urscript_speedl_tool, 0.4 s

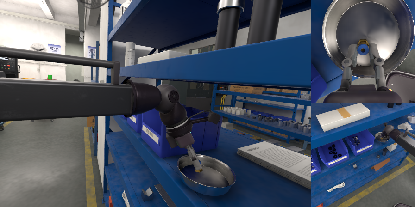R 128 213 382, 51 86 1, -5 4 -100, 18. Camera 266, 1 15 99, 100 -8 0

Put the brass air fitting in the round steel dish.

speedl(in_tool([0.011, 0.017, 0.032, -0.04, -0.26, -0.07]), a=5)
rq_move(255)
